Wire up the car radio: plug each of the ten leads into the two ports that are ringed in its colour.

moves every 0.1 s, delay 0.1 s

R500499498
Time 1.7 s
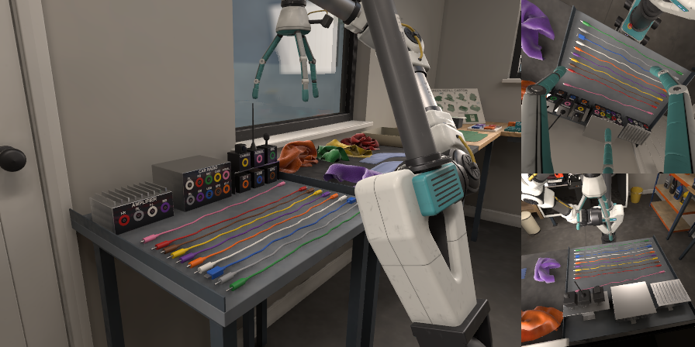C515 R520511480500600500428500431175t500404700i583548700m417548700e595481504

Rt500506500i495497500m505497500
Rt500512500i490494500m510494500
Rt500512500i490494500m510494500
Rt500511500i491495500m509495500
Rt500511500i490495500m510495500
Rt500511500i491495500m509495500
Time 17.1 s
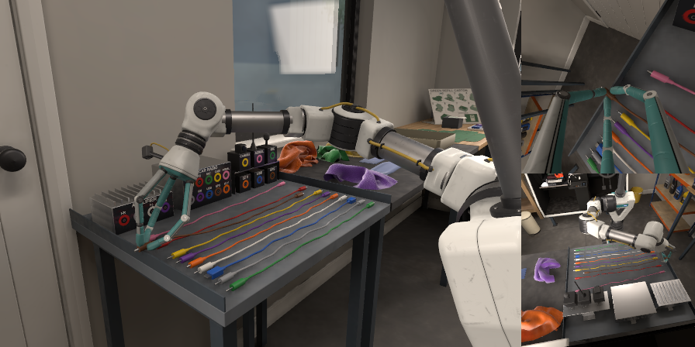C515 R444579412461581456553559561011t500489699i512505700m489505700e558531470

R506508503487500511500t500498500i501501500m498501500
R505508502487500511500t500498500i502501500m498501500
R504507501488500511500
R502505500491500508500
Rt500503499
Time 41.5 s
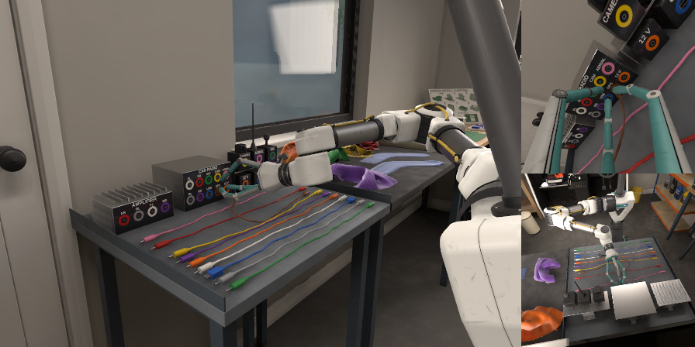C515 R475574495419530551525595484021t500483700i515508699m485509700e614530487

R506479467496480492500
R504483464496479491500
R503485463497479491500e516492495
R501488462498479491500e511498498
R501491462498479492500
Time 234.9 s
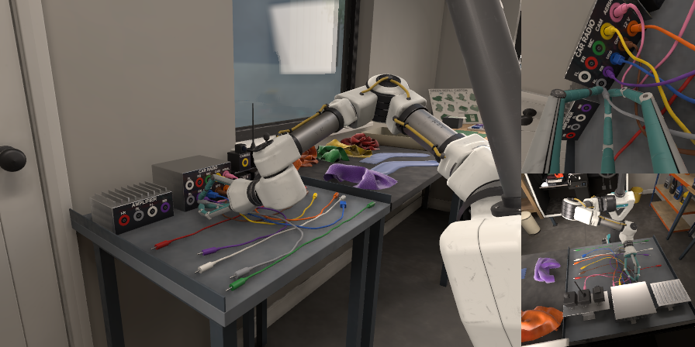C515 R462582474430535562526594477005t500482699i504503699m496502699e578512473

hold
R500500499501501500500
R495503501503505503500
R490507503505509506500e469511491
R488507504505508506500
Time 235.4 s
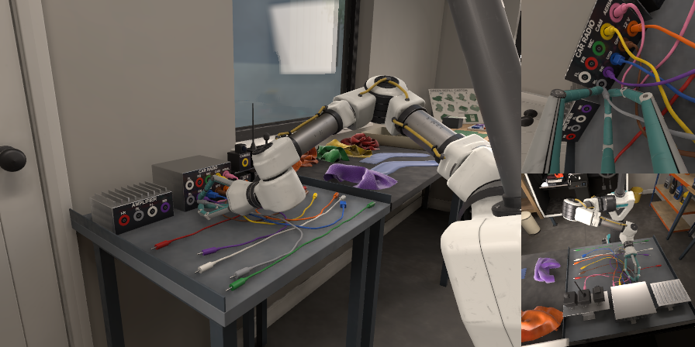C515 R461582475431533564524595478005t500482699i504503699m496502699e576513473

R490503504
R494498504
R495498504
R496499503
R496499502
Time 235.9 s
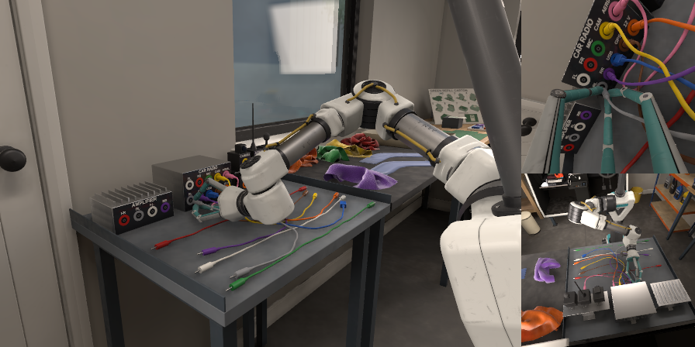C515 R458584478433527569518596480005t500482699i504503699m496502699e569516470

R496499503
R496499503
R495500504
R494500505
hold
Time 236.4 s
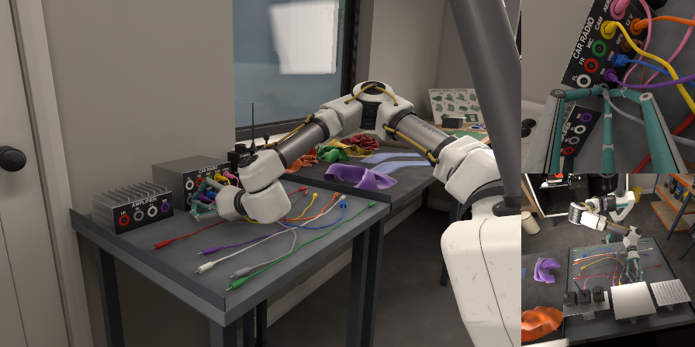C515 R456583479433527569518596480005t500483698i504503699m496503699e569516471

hold
R498500501
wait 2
R496500503t500519493i476485487m523486487
R495500505t500521492i473483485m527484485
R493500506t500521492i472483484
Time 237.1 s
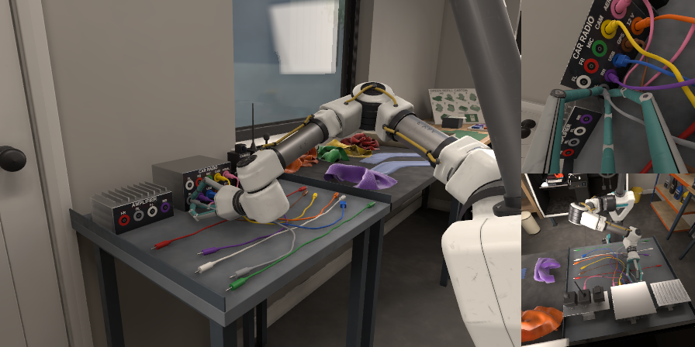C515 R455583480433527569518596480005t500484698i504503699m496503699e568517471

R493500507
hold
R496501504
R497501503
hold
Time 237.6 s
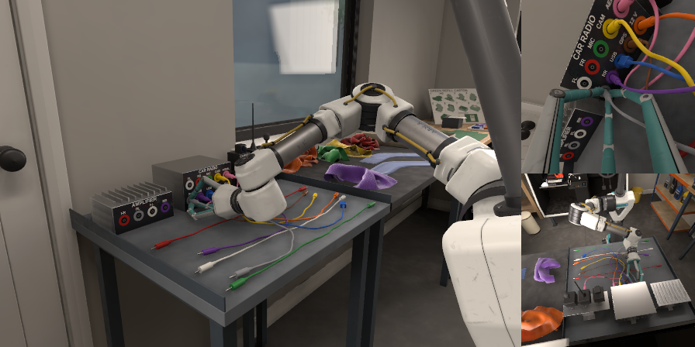C515 R454583481433527569518596480004t500486696i503504699m496504699e568517471

hold
R499500501
R500500499e499499499
R501500498
R502499498
R502499498
hold
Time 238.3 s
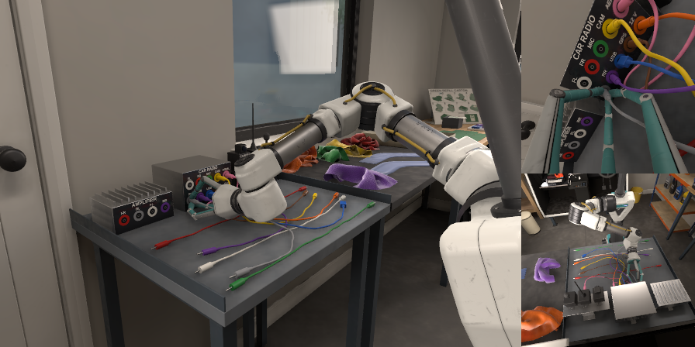C515 R454583481433527569518596480004t500485697i503504699m496503699e568516471

hold
Rt500518495i476484487m524485487
Rt500510498i489492494m511493494
Rt500502501i505502499m495502499
Rt500499502i511505500m490505501
Rt500499502i512505501m490505501
R500500499i510505501
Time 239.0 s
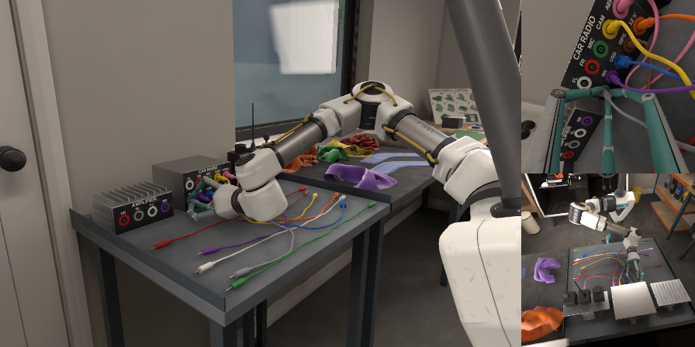C515 R455583481433527569518596480014t500483699i510506699m489506699e568516471

R500498500i506503501
R500493500
R500492500
R500493499
hold
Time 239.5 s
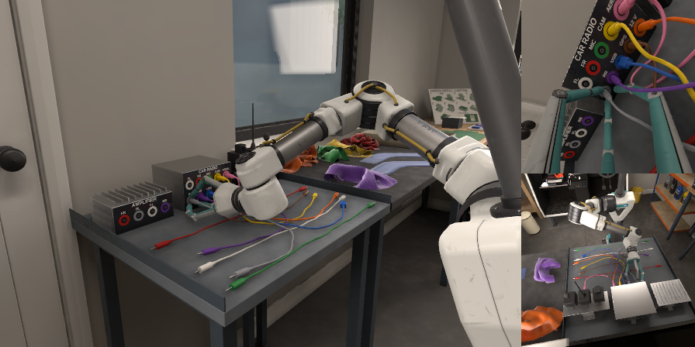C515 R455582481433527569519596480023t500484700i518510700m485509700e569515471

Ri498499500
Ri497499500
hold
Rt500498501
R503491495
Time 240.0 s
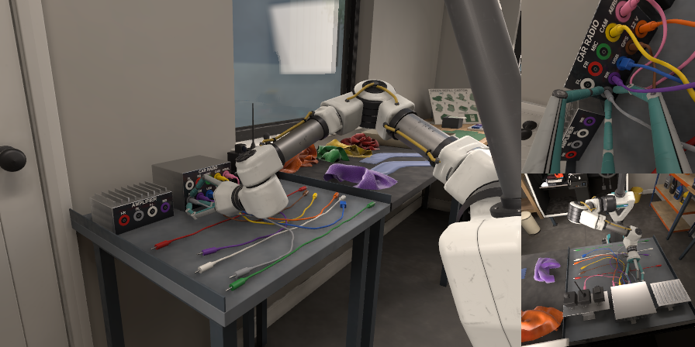C515 R455581481433527569518596480021t500484700i515509700m485509700e569515471

R507479489500499500500t500498500
R513470483498495498500e522482502
R518469478497488496500t500501499e539478506
R521472474496482494500i500496500m500499500e550479509
R521478471495479493500
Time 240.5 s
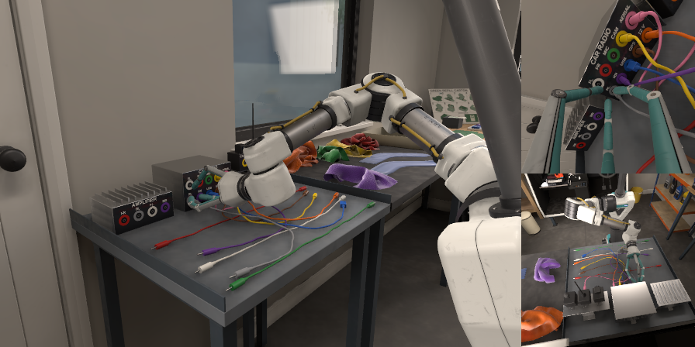C515 R458574476430530565521596479023t500482700i515510700m485509700e576510471

R520482468495479493500i500499500
R520485466495479492500i500501500
R520488466496478492500e547505512
R520490466496478492500e544513514
R519493466497478492500e539521516
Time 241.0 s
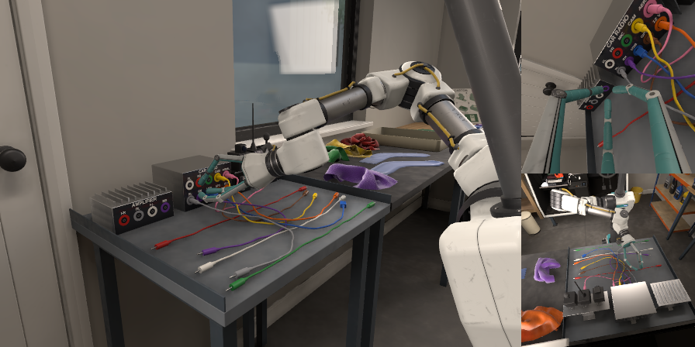C515 R466567461418542539538591482021t500483699i515509700m485508700e598505475

R519494465497478492500e534518512
R518496464498478491500
R518496464499478492500
R517497464499478492500
R517499465500478492500
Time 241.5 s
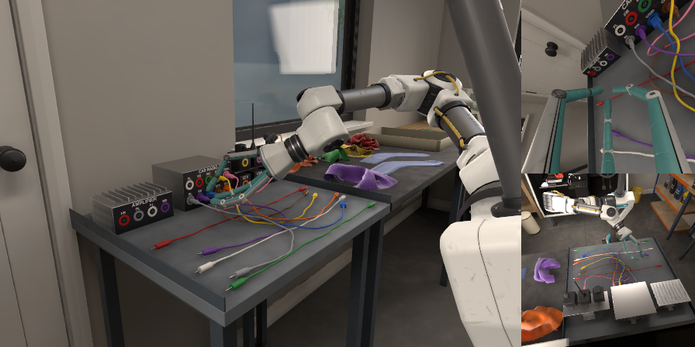C515 R475566443416554507554584495021t500483699i515509700m485508700e614510479

R516500465500478491500
R516501464501478491500
R516503464501478492500
R516504463502478492500e496516508
R516505463502478492500e491514506
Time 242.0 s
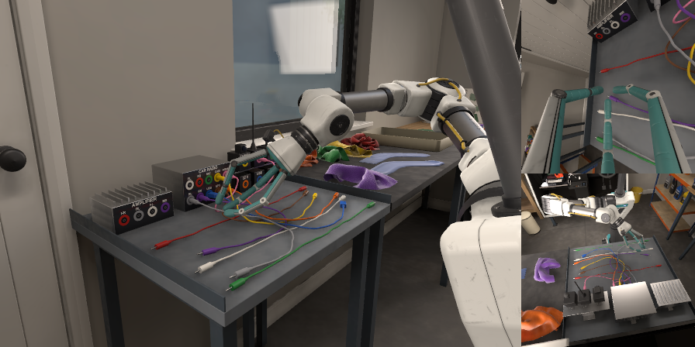C515 R482567428425564485562577513021t500483699i515509700m485508700e615515481

R515506463503478492500
R514508463504478492500
R514509464504478492500
R514509464504478493500
R514511464505479493500
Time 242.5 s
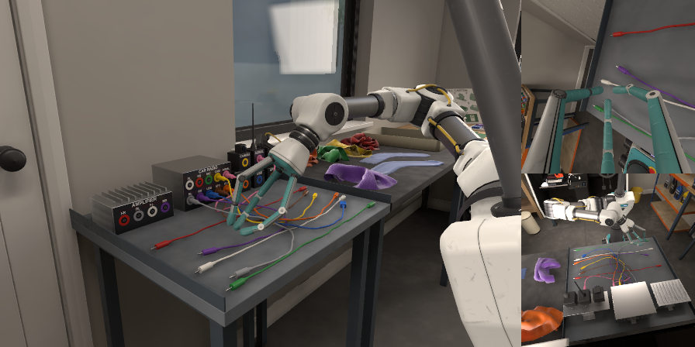C515 R491571410443574464563567540021t500483699i515509700m485508700e606519483

R513512466505480494500
R512512468505482495500e477502498
R509510476503486496500
hold
R502502495501497499500
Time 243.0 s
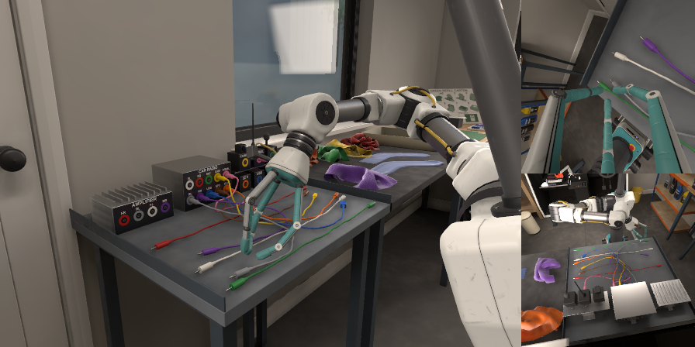C515 R497577397460581456554559559021t500483699i515509700m485508700e596519482

hold
hold
R499499498500499500500
R495500494500494500500
R489502488500489500500
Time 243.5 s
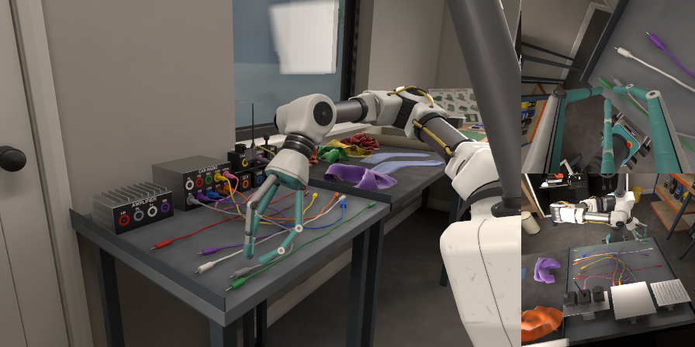C515 R497577396461581456553559561021t500483699i515509700m485508700e596519482

R484505484500484500500
R483507482500483500500
R486509485500482500500
R489510488500483500500
R494512493500488500500
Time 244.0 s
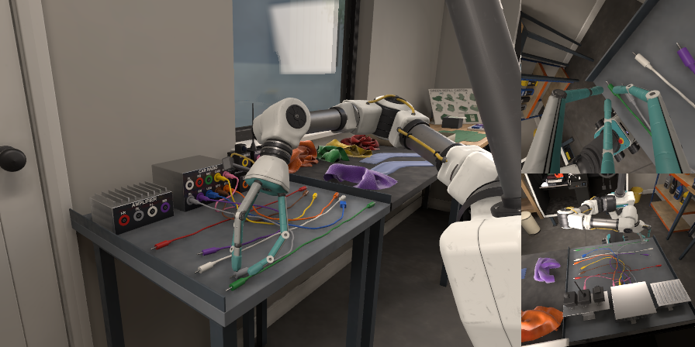C515 R492581389474581447536559573021t500483699i515509700m485508700e581526481

R497513496e493511501
R500513498
R501511499
R500508499
R500506499
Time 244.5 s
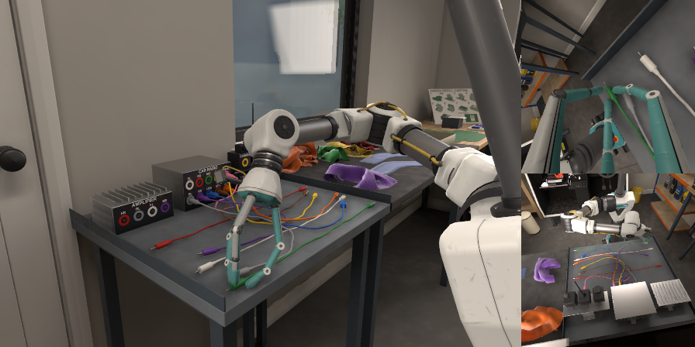C515 R491586389477581446532559574020t500483699i514508699m485508699e579529481

Rm501502500
hold
Rt500502500i498502501m502502501
Rt500505500i496500501m504501501
hold
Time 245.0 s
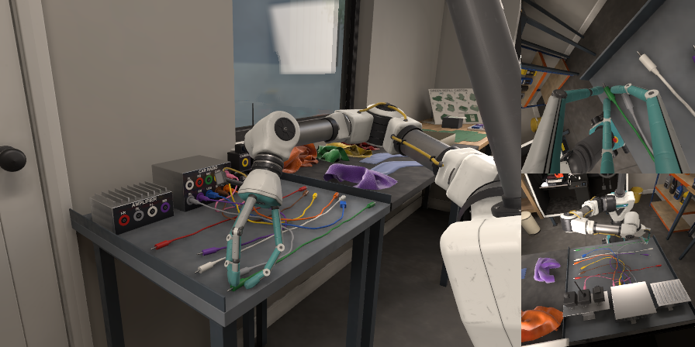C515 R491586389477581446532559574016t500484699i513505699m487505699e579530481

Rt500505500i500503501m504501501
Rt500501500i497502500m502502500
Rt500502499i496501499m503501499
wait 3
R498481497501503500500
R495463495501506500500
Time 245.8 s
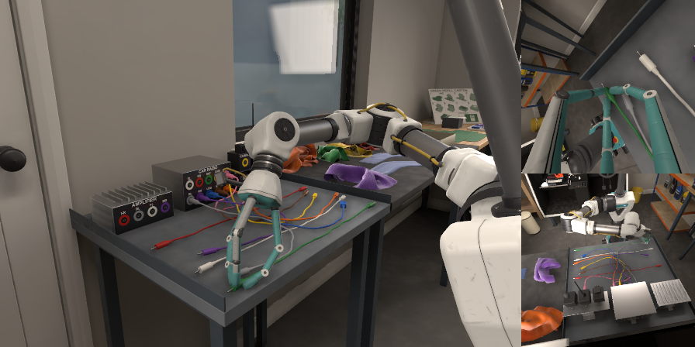C515 R491586389477581446532559574011t500487699i511503699m488504699e579529481

R487455491502511500500e497466487
R480464488502514499500
R474482486503517498500
R473496485502517498500
R479511485502515499500
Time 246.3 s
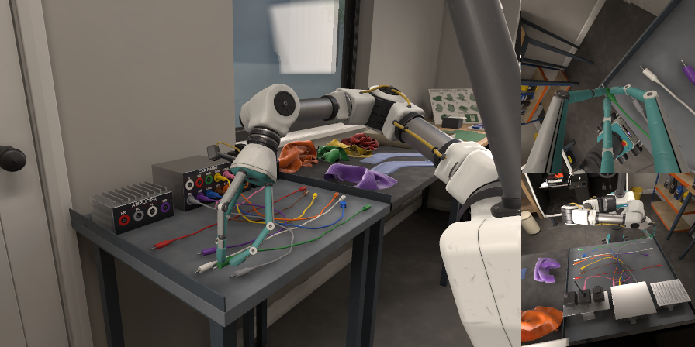C515 R483573386469583453546556569011t500489699i511505699m488505699e575515473

R485521487502511499500
R492519491501507500500
hold
hold
R501501499
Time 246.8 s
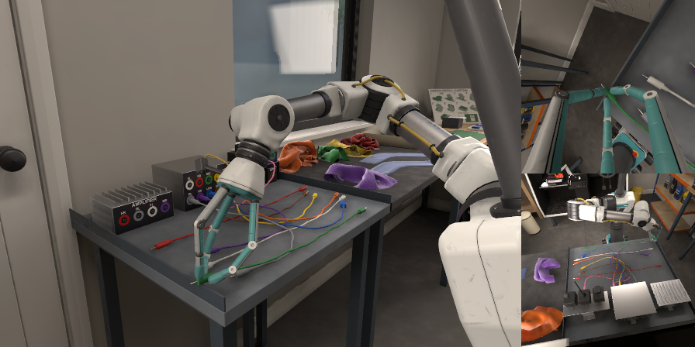C515 R478579382464584459556555563011t500488699i511505699m488505699e571512470

hold
R501501499500500500500i497500500m502500500
R503503501495502505500i499500500m501500500
R505507503489504510500t500499500i501500500m499500500
R507510504485506514500i501501500m499501500
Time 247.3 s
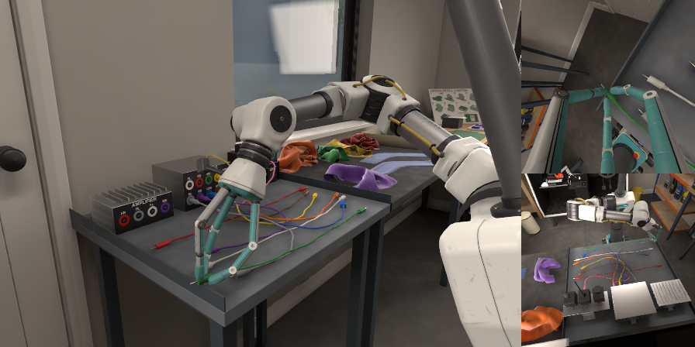C515 R478579382461581457554558560012t500488699i511505700m488505699e575515473

R507511504484507516500t500498500i502502500m498502500e536533528
R506510502484508516500
R505509501485507516500
R503507499489505511500
Rt500505499
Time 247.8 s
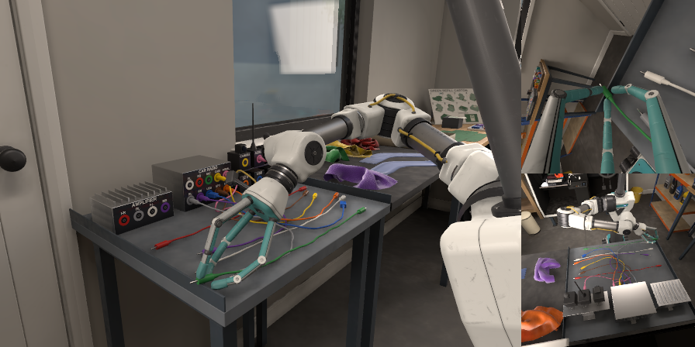C515 R479581383441560447544580541020t500482700i514506700m486507699e586525482

hold
Rt500502499i497500500m502500500
Rt500501500i495498500m504499501
Rt500501500i495498500
Rt500501500i495498500m504498500
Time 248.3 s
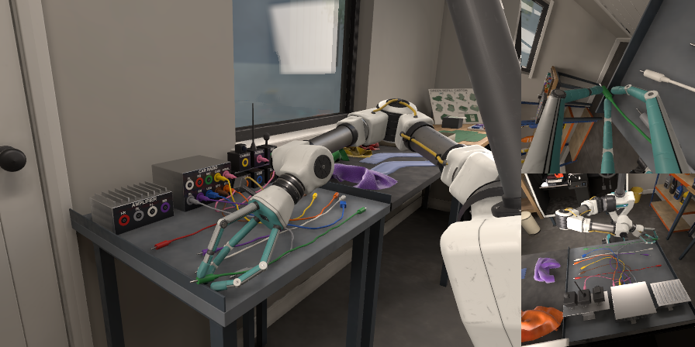C515 R479582383436554445541584535017t500480700i510506700m488506700e588527483

Ri495498500m505497500
Ri495497500m505497500
Ri495497500m505498500
Ri498499499m502499499
Rt500508498i494496497m506497497
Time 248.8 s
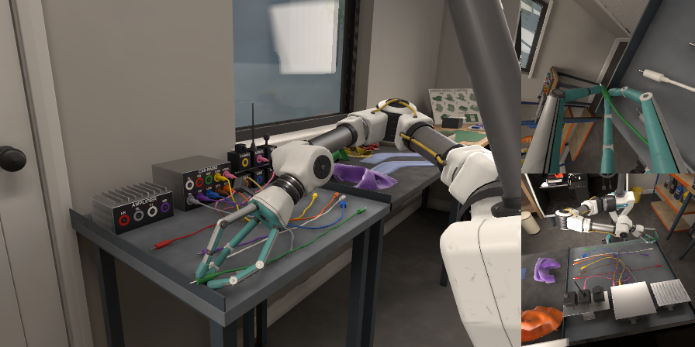C515 R479582383437554445541584535010t500479700i505504700m493503700e588527483

Rt500510497i491494495m509495496
Rm508495496
R501500499499500501500i492495496
R501499499498500503500
R501496500497500504500m507496497
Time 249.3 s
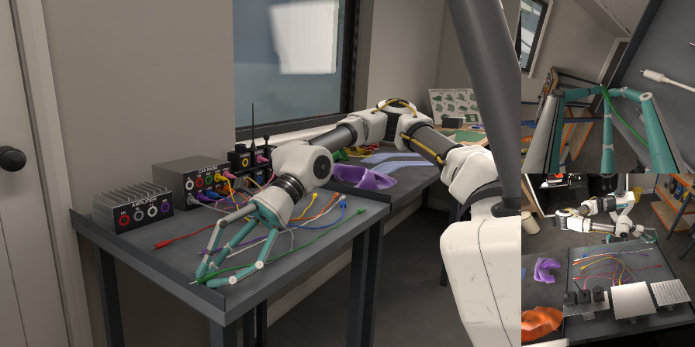C515 R479582383437554445541584535008t500480700i505503699m495502699e588527483

R501493500497500504500
R501493499498500503500
hold
hold
R500499498
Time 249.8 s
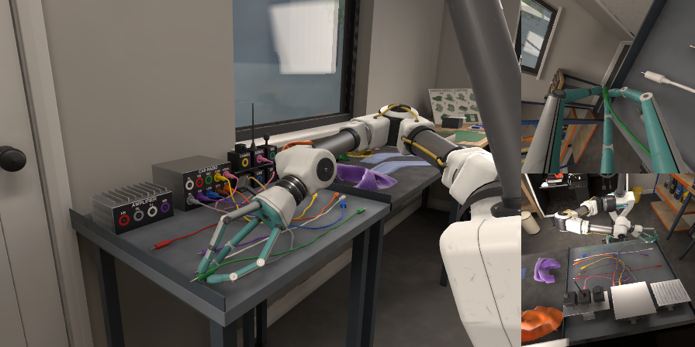C515 R479580383434549443537587532007t500482699i504503699m495502699e591530484

hold
R500498500500501500500t500508498i491493496m510495496
R501492507501507499500t500509497i489492495m511494495
R502485516502514498500
R503478527502520497500e526430478
R503475536502522497500e531445481
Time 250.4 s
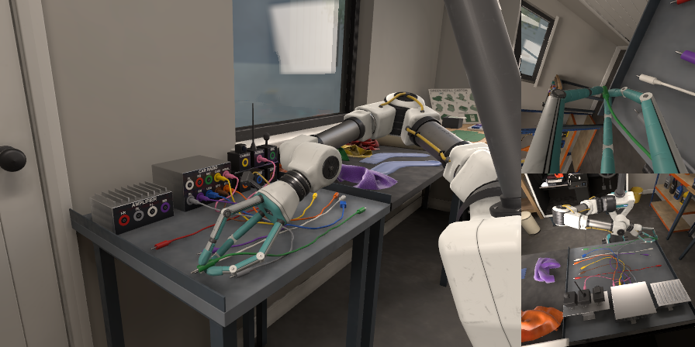C515 R479576389428550452542586528006t500482699i504503699m495502699e595516480

R502476544502522497500e534470491
R502477547501522497500e531496502
R502479549501522498500e529505506
R501481550501523499500e523512508
R501484550501523500500
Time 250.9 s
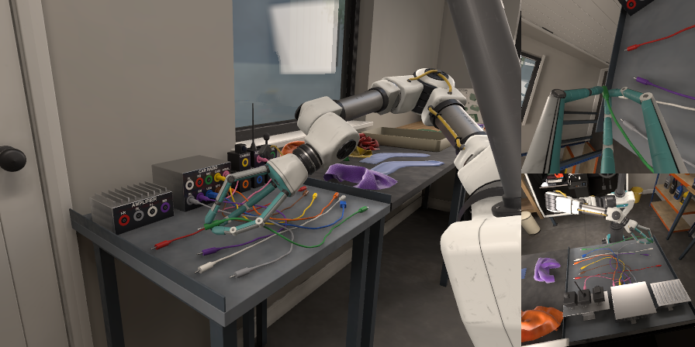C515 R479568409419553476551585515006t500482699i504503699m495502699e606509478

R501486550500522500500
R500488550500522502500e515510505
R500489552500522503500e512512505
R499492552501522504500
R499493552501522505500m511495496
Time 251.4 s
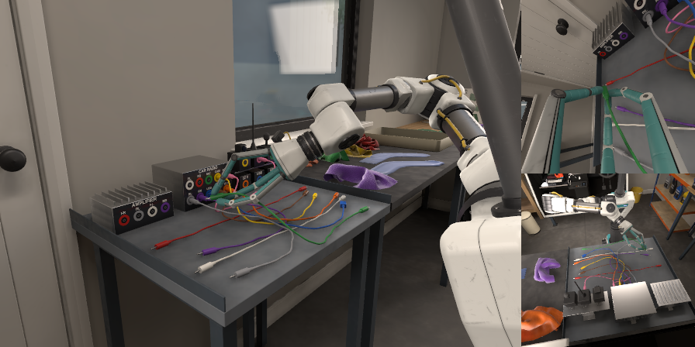C515 R479563434414552503551586497006t500482699i504503699m495502699e614512480

R499495551502522506500
R498498551502523506500e497504502
R497500552503523507500e494503502
R497502551504522508500e489505502
R495506551505522508500e485508504
